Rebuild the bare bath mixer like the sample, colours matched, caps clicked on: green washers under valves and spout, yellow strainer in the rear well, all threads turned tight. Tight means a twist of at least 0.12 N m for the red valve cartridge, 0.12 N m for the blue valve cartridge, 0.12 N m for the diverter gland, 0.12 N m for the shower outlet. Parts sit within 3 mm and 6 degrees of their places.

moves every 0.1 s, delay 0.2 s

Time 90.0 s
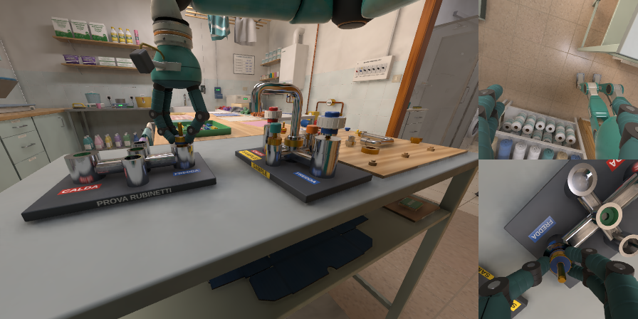C520 R473518333497600501407497536016t500484644i512515646m488517646e549460337 L395475207500600499579501562126t500575645i512426647m488426647e400440137 E462520

R500499501500559501500
R500499501499559500500
R500499502499560500500
R501499502500560500500e496495499
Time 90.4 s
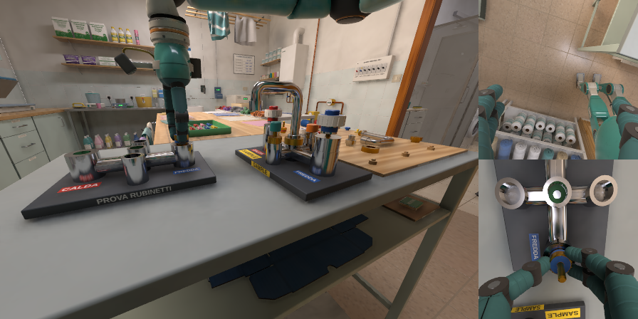C520 R472518333499600504468496595016t500484644i512515646m488517646e548459337 L395474207500600499579501562126t500575645i512426647m488426647e400440137 E462520

R501499501500559500500
R501499501499559500500
R502499501499560500500
R502499501499560500500e499495499
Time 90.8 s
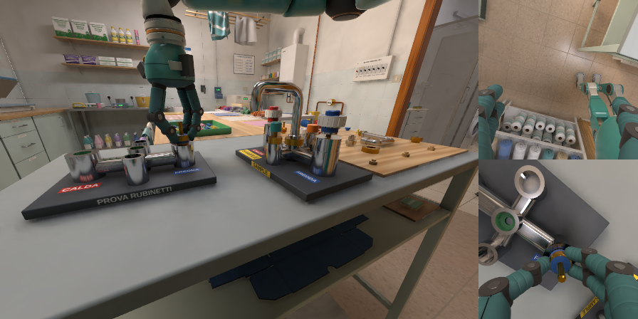C520 R472518333502600503554496584016t500484644i512515646m488517646e546458337 L395474207500600499579501562126t500575645i512426647m488426647e400440137 E462520

R502499500499559500500
R503499500500559500500
R503499500500559500500
R503499499499559500500
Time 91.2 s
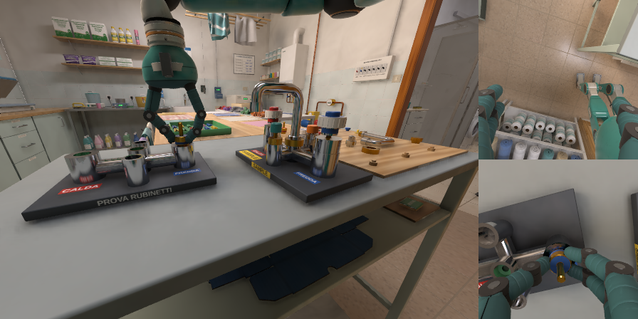C520 R472518333503600501599497511016t500483644i512515646m488517646e545457336 L395474207500600499579501562126t500575645i512426647m488426647e400440137 E462520

R502499499499559501500
R502499499499559501500e505495500
R502499498499559500500
R502499498499560500500
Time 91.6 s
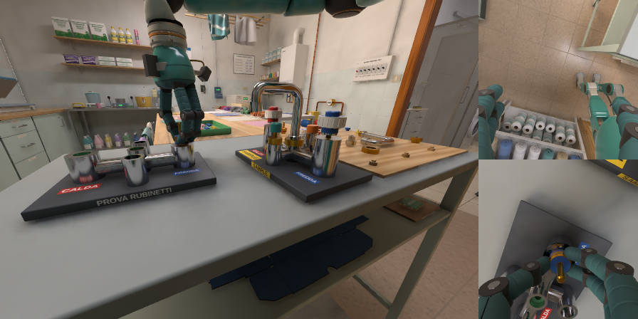C520 R472518333502600498571497430016t500483644i512515646m488517646e545457336 L395474207500600499579501562126t500575645i512426647m488426647e400440137 E462520

R501499498500559500500
R501499498500559500500e504493499
R501499498500559501500
R500499498499559501500
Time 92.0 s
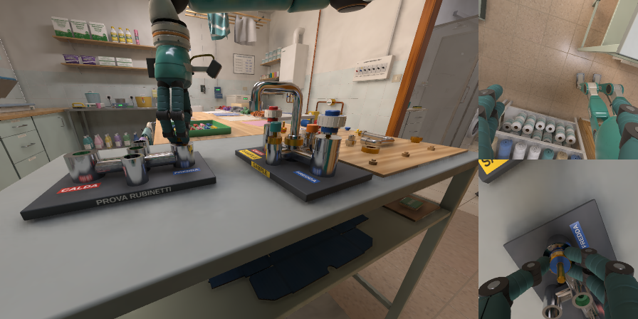C520 R472518333500600497490497401016t500484644i512515646m488517646e547455336 L395474207500600499579501562126t500575645i512426647m488426647e400440137 E462520

R500499498499559500500
R499498498499555500500
R499498499500535500500
hold
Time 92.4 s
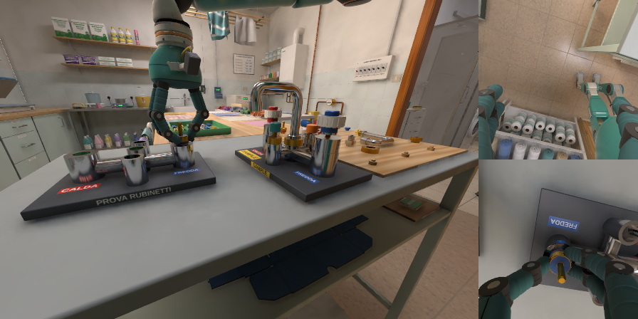C520 R473518333498600498417497445016t500484644i512515646m488517646e548453336 L395474207500600499579501562126t500575645i512426647m488426647e400440137 E462520

hold
Rt500536477m500470484
Rt500529485i500478490m500477490
Rt500510496i500492497m500492497
Rt500499500i500501500m500501500
Rt500498500i500502500m500502500
Rt500498500i500503500m500503500
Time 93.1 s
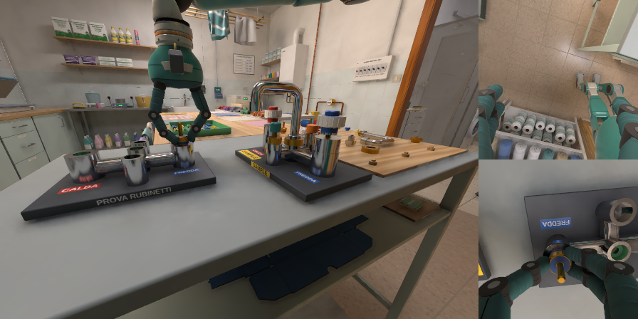C520 R473518333497600499407497463018t500482645i512516646m488517646e549452336 L395474207500600499579501562126t500575645i512426647m488426647e400440137 E462520

R500500500t500498499i500503500m500503500
Ri500503500
hold
R500501500500497500500i500502500
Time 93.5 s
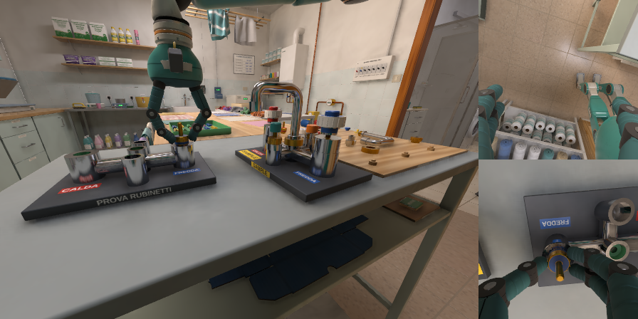C520 R472518333497600499407497463024t500479645i512519646m488521646e549452336 L395474207500600499579501562126t500575645i512426647m488426647e400440137 E462520

R500500500500479500500t500499501i500502500m500501500e501499500
R500500500500460500500t500498501i500502500
R500500501500452500500
R499500501501450500500m500501500
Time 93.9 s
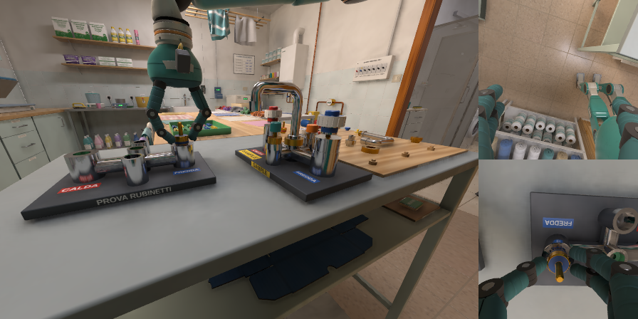C520 R472518333497600498418497443027t500478645i512521646m488522646e548452336 L395474207500600499579501562126t500575645i512426647m488426647e400440137 E462520

R499499501501449500500
R500500500501449499500i500501500e496502500
R500500500501450499500
R499500500500450500500
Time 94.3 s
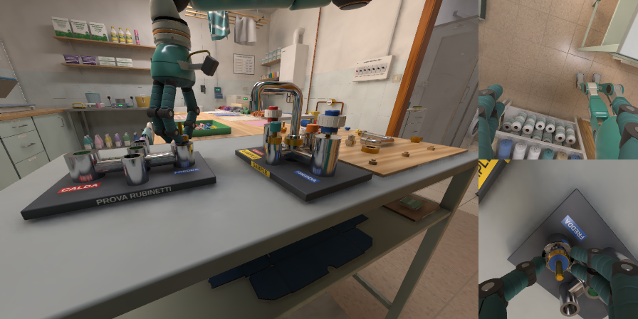C520 R472518333499600497479497402029t500477645i512522646m488523646e547454336 L395474207500600499579501562126t500575645i512426647m488426647e400440137 E462520

R499500500500450500500
R499500500501449500500
R499500499501449500500e496499499
R500500499500450499500t500499500
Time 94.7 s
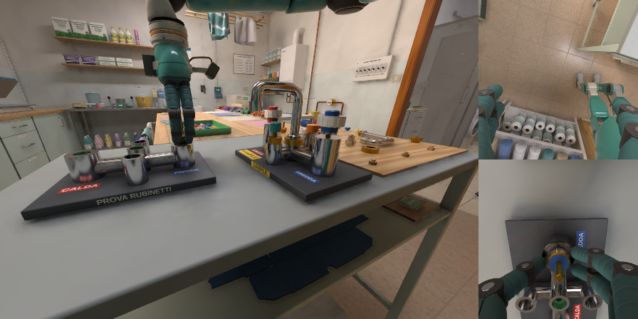C520 R472518333502600497552497415030t500476645i512523646m488523646e546455336 L395474207500600499579501562126t500575645i512426647m488426647e400440137 E462520

R500499500500450500500
R500502499500453500500
R500500500501470500500
hold
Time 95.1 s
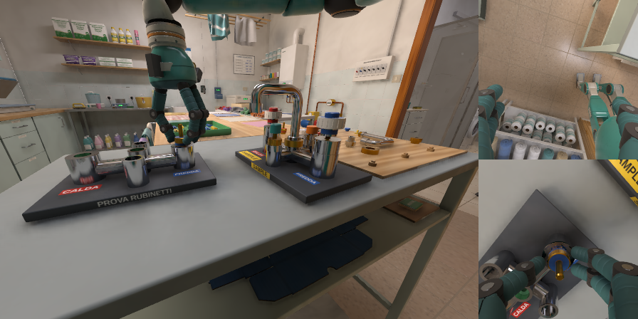C520 R472519333503600499596497473030t500476645i512523646m488523646e545457336 L395475207500600499579501562126t500575645i512426647m488426647e400440137 E462520

hold
hold
Rt500505500i500496500m500496500
hold
Rt500505500i500496500m500496500
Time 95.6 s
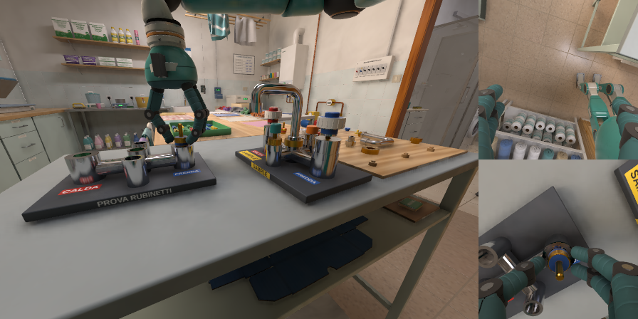C520 R472518333503600500599497491030t500476645i512523646m488523646e545457336 L395475207500600499579501562126t500575645i512426647m488426647e400440137 E462520

Rt500505500i500496500m500496500
Rt500499500i500496500m500496500
Rt500499500i500496500m500496500
Rt500509497i500495498m500495498
Rt500526489i500484494m500484494
R499500500t500537478i500474487m500474487
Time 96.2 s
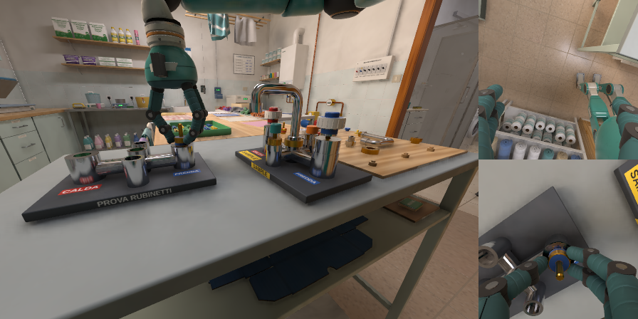C520 R472518333503600500599497490021t500479646i512517647m488517647e545457336 L395475207500600499579501562126t500575645i512426647m488426647e400440137 E462520

Rt500539475i500471485m500471485
R501499500500513500500i500470485m500470485
R501499500499536500500t500537476i500470485
R501499500499553500500
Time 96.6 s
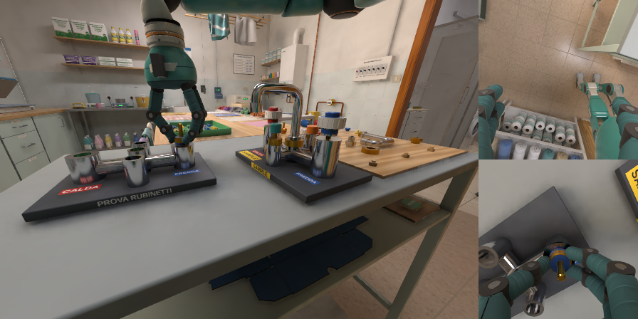C520 R472519333503600500599497488016t500484645i512516646m488516646e544457336 L395475207500600499579501562126t500575645i512426647m488426647e400440137 E462520

R500499500500559501500e503494500
R500499499500560501500
R500499499499559500500
R500499499499558500500
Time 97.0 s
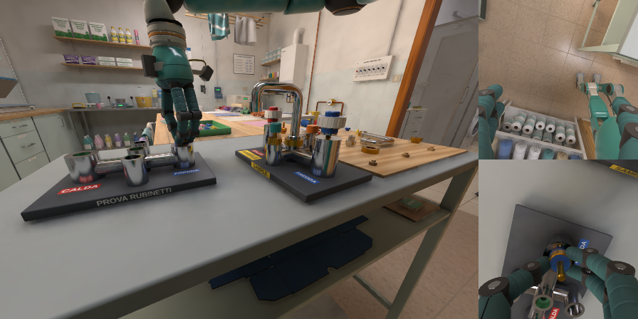C520 R472518333502600498562497422016t500483645i512516646m488516646e545456336 L395474207500600499579501562126t500575645i512426647m488426647e400439137 E462520

R500499499500559501500
R499499498500559501500
R499499499499559500500e503493499
R499499498499546500500
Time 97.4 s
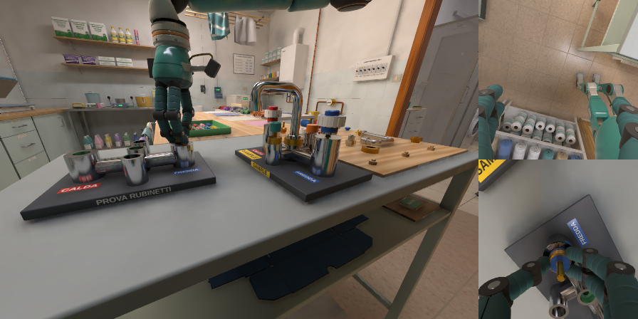C520 R472518334499600497479497402016t500483645i512516646m488516646e547454336 L395474207500600499579501562126t500575645i512426647m488426647e400440137 E462520

R498499499500523501500
Ri500475486m500468483
R496499501500502501500
hold
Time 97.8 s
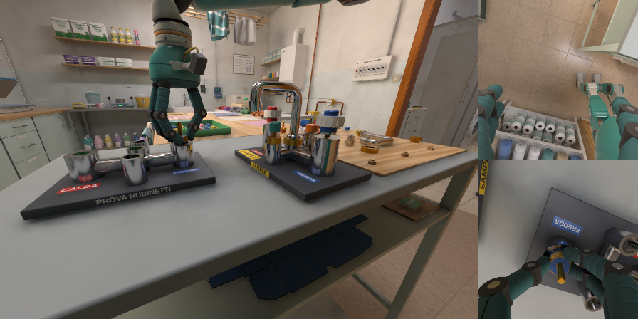C520 R473518333498600498433497425015t500483645i512513645m488517646e548453336 L395474207500600499579501562126t500575645i512426647m488426647e400440137 E462520

hold
Rt500521490i500487494m500483493
Rt500499500i500499500m500499500
Rt500499500i500502500m500501500
Rt500498500i500503500m500502500
Rt500498500i500504500m500504500
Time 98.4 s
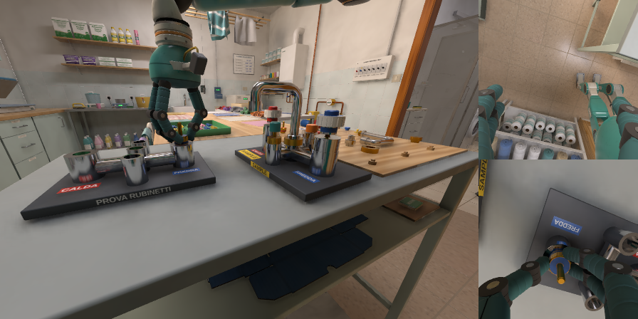C520 R473518333498600497433497426018t500481645i512513646m488518646e548453336 L395474207500600499579501562126t500575645i512426647m488426647e400440137 E462520

Rt500498499
Ri500502500
hold
R500494500
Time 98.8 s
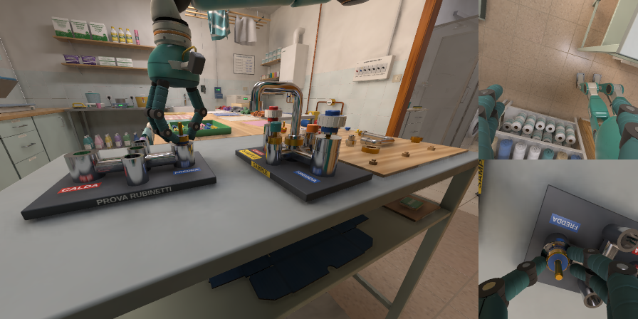C520 R472518333497600498432496426025t500477645i512518646m488522646e548452336 L395474207500600499579501562126t500575645i512426647m488426647e400440137 E462520

R500484500
R500471500
R501460499t500500501i500503500m500501500
R508452501t500499501
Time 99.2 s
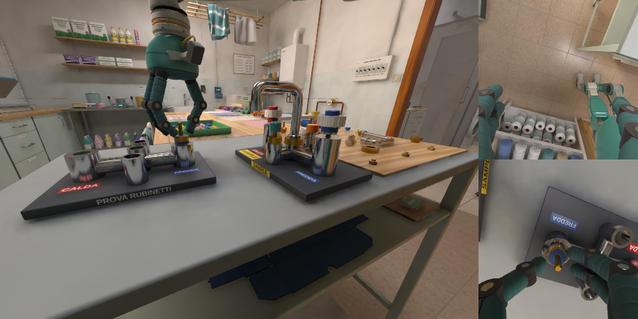C520 R472513333497600498432496426026t500477644i512519646m488522647e548451336 L395474207500600499579501562126t500575645i512426647m488426647e400440137 E462520

R520448504i500503501
R536455508
R551470511500500499500i500502500
R559481513i500501500e554493490
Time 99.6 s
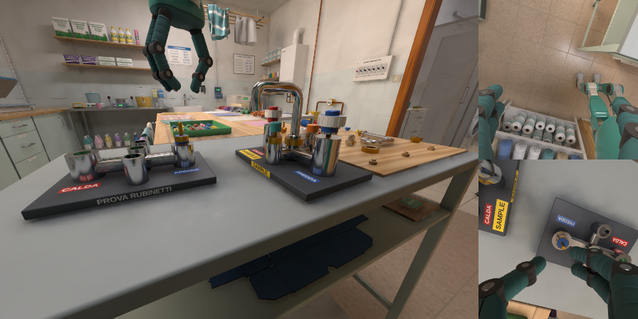C520 R478492334497600498433496426029t500476645i512522646m488523647e552443334 L395474207500600499579501562126t500575645i512426647m488426647e400440137 E462520

R562485513e557496486
R563488513e556498482
R563492513
R563495513
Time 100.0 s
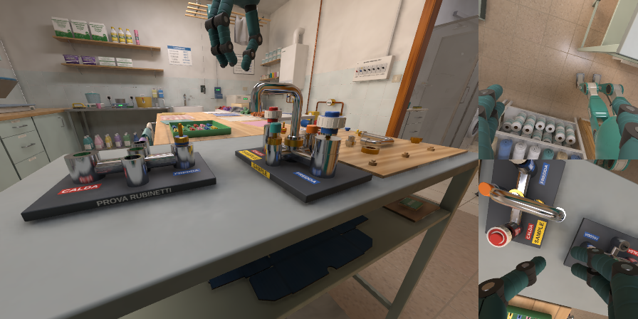C520 R503484340497600498432497426030t500476645i512523647m488523647e574440329 L395474207500600499579501562126t500575645i512426647m488426647e400440137 E462520

R563500513
R562505514
R562511514501500499500
R562515513
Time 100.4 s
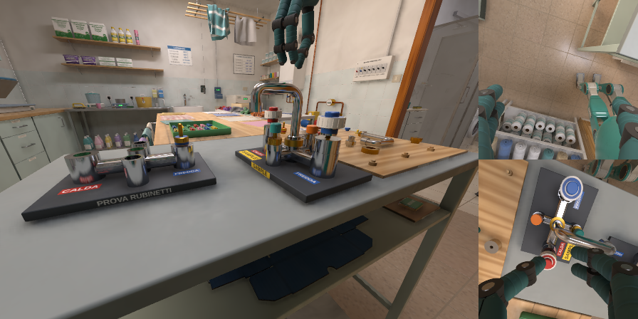C520 R531482346497600497432496426030t500476645i512523647m488523647e597442319 L395475207500600499579501562126t500575645i512426647m488426647e400440137 E462520

R561516513
R561517514e525504470
R561517513e521506473
R561517513e517505476
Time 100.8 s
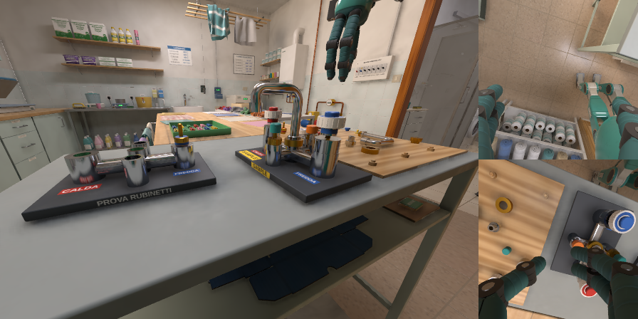C520 R558489351497600498432497426030t500476645i512523647m488523647e613443304 L395475207500600499579501562126t500575645i512426647m488426647e400440137 E462520

R561517513e513502479
R561517513e510501482
R561517513e507501487
R561517513e504501493
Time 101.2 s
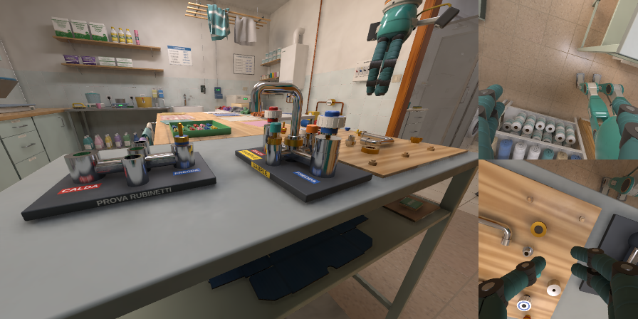C520 R585496357497600497432496426030t500476645i512523647m488523647e621445293 L395474207500600499579501562126t500575645i512426647m488426647e400440137 E462520

R561517513e502502497
R561517513e499501503
R561517513e497503509
R559517513e494504515
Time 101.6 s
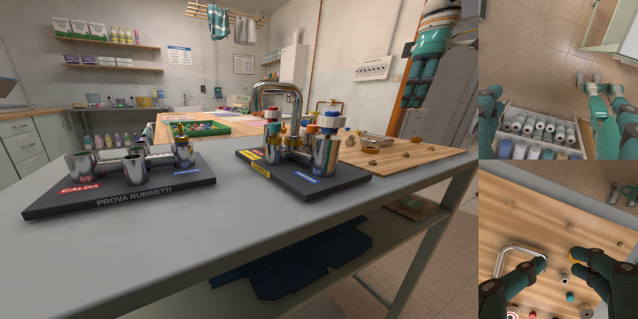C520 R612504363497600497432496426030t500476645i512523647m488523647e623445290 L395474207500600499579501562126t500575645i512426647m488426647e400440137 E462520

R556517512500500499500e489504521
R549515511e485505526
R539512509
R525507507501500499500
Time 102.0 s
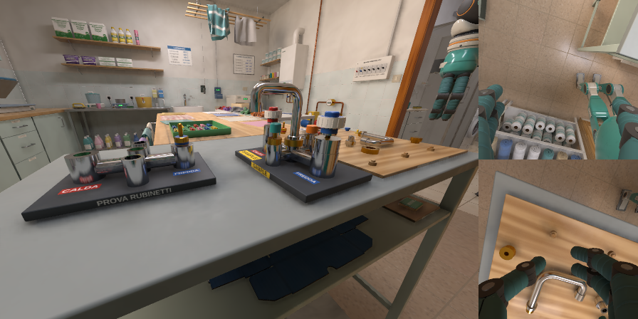C520 R638511368497600497432496427030t500476645i512523647m488523647e620447296 L395474207500600499579501562126t500575645i512426647m488426647e400440137 E462520

R511502504
hold
hold
hold
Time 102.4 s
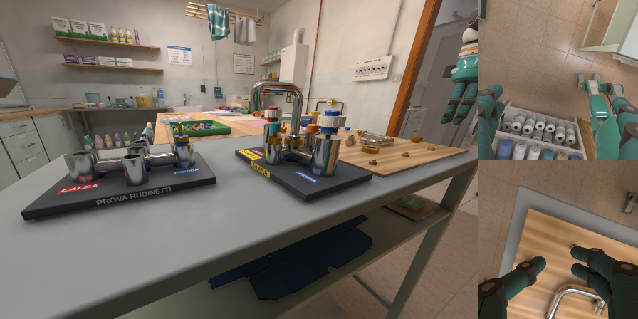C520 R647514370498600498432497427030t500476645i512523647m488523647e614449305 L395474207500600499579501562126t500575645i512426647m488426647e400440137 E462520

B500498501
B499495505
B498489511
B496483517
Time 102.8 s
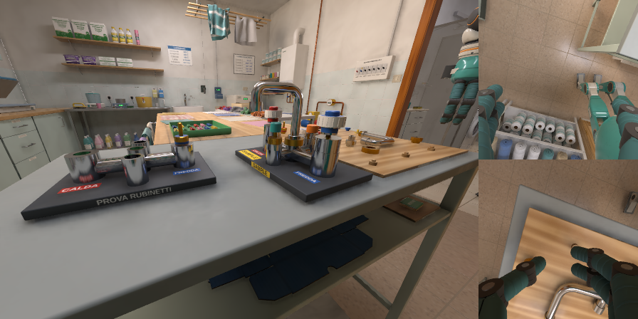C520 R647513370498600498432497427030t500476645i512523647m488523647e614449305 L395474207500600499579501562126t500575645i512426647m488426647e400440137 E462520

B495478522
B495473526
B495469530
B494467533
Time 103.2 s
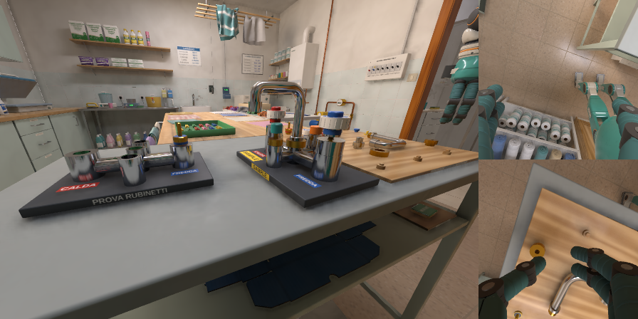C520 R647514370498600498432497427030t500476645i512523647m488523647e614449305 L395474207500600499579501562126t500575645i512426647m488426647e400440137 E462520

B494466535
B494465535
B494465535
B494466534
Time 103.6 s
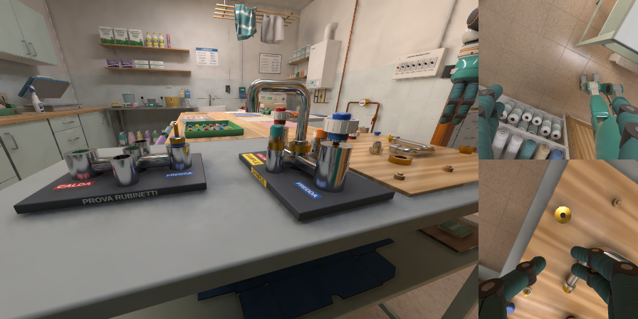C520 R647514370498600498432497427030t500476645i512523647m488523647e614449305 L395474207500600499579501562126t500575645i512426647m488426647e400440137 E462520

B494468532
B495471529
B496475525
B496480520
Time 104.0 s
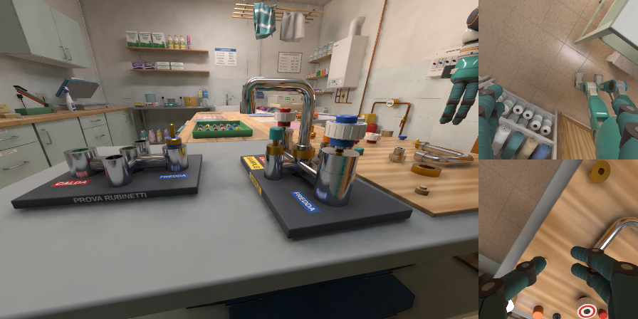C520 R647514370498600498432497427030t500476645i512523647m488523647e614449305 L395474207500600499579501562126t500575645i512426647m488426647e400440137 E462520

B497485515
B498491509
hold
hold
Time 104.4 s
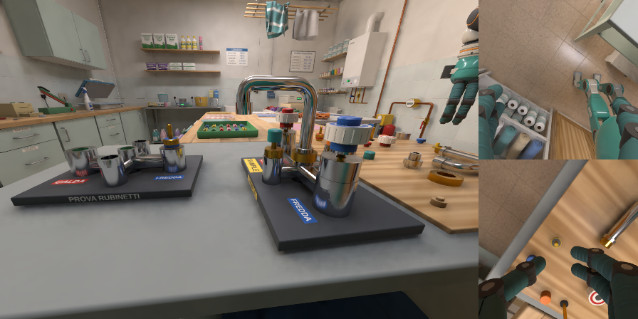C520 R647514370498600498432497427030t500476645i512523647m488523647e614449304 L395474207500600499579501562126t500575645i512426647m488426647e399440137 E462520

hold
hold
hold
R500508501t500504500i500496500m500496500
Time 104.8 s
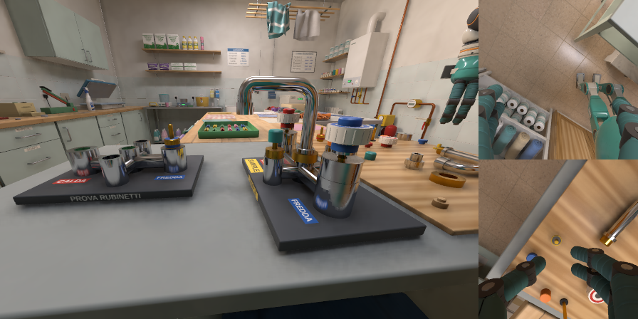C520 R647513370498600498432497427030t500476645i512523647m488523647e614449305 L395474207500600499579501562126t500575645i512426647m488426647e400440137 E462520

R499515502t500505500i500495500m500495500
R499520503500499500500t500505500i500495500m500495500
R500521503t500504500i500495500m500495500
R500514502500499500500t500509497i500493498m500493498
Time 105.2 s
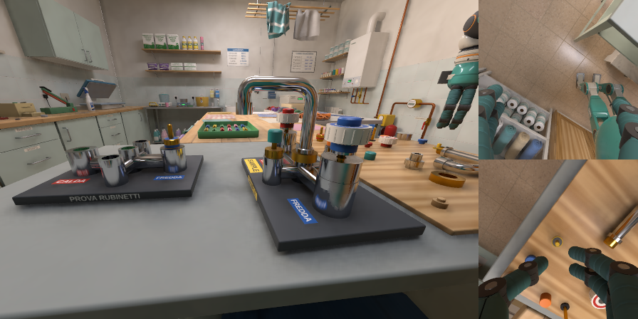C520 R647517371498600498432497427024t500479645i512520647m488520647e614449306 L395474207500600499579501562126t500575645i512426647m488426647e400440137 E462520

R500505500t500501500i500498500m500498500
Rt500509497i500493498m500493498
Rt500497502i500501501m500501501
R500501500
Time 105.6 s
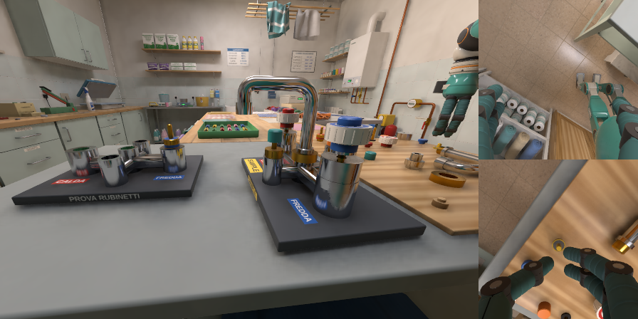C520 R647523371498600498433497426012t500486644i512514646m488514646e612450309 L395474207500600499579501562126t500575645i512426647m488426647e400440137 E462520

R500505500t500495502
R500510499
R500514499i500501500
R500515499
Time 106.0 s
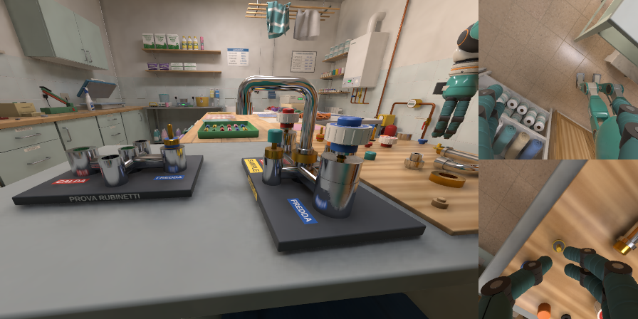C520 R647524371498600498433497426014t500484646i512515647m488515647e612450309 L395474207500600499579501562126t500575645i512426647m488426647e400440137 E462520

R500512500
R500509500
hold
R500501500
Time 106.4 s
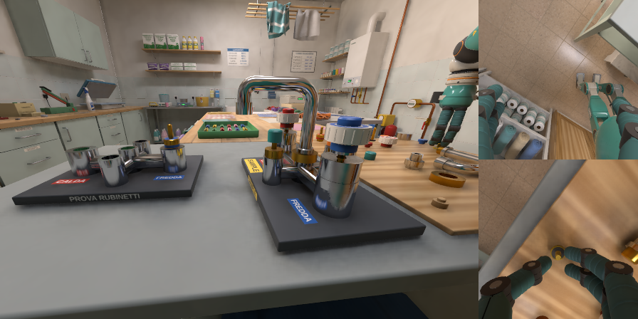C520 R646530371498600498433497426015t500484646i512515647m488515647e610451311 L395474207500600499579501562126t500575645i512426647m488426647e400440137 E462520

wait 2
Rt500506500i500495500m500495500
hold
Rt500506500i500495500m500495500
Rt500506500i500495500m500495500
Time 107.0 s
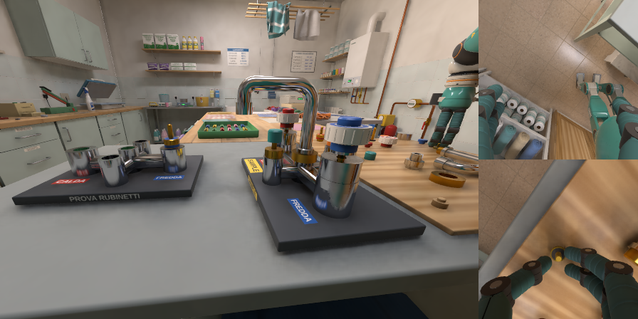C520 R647531371498600498433497426013t500485646i512515647m488514647e610451311 L395474207500600499579501562126t500575645i512426647m488426647e400440137 E462520

Rt500506500i500495500m500495500
Rt500501500i500499500m500495500
Rt500503498i500497498m500499499
Rt500506496i500494497m500498498
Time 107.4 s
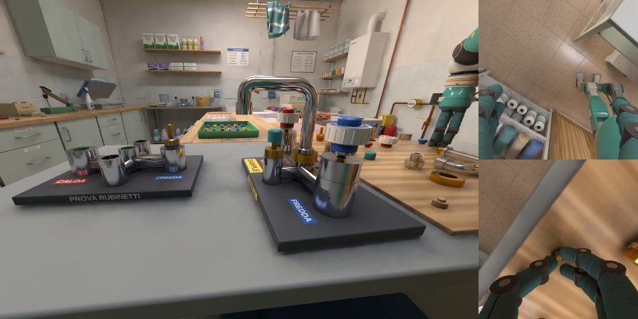C520 R647531371498600498433497426001t500491646i512510647m488508647e610451311 L395474207500600499579501562126t500575645i512426647m488426647e400440137 E462520

R500497500t500506497
R500490500t500506498m500498499
R493484498i500493498
R483478497t500505498e515488478
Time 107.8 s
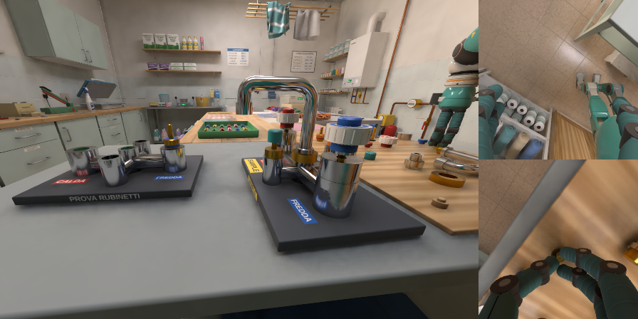C520 R647530371498600498433497426000t500493645i512510647m488505645e610451311 L395474207500600499579501562126t500575645i512426647m488426647e400440137 E462520

R468477496e516486473
R451481493e516487471
R440485493500501500500e513491475
R437488492
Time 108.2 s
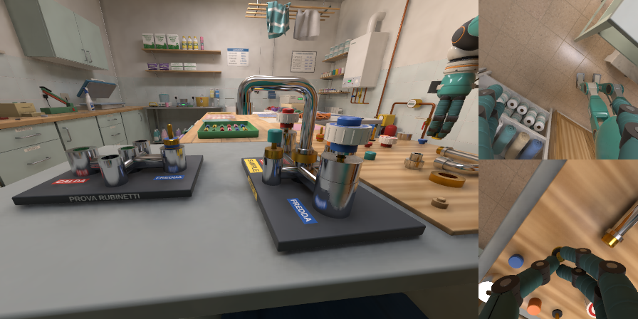C520 R639522369498600498433497426000t500493645i512510647m488504645e616447302 L395474207500600499579501562126t500575645i512426647m488426647e400440137 E462520

R436491491500501501500
R437492491500502501500
R437491491
R437491491499501501500e497503507
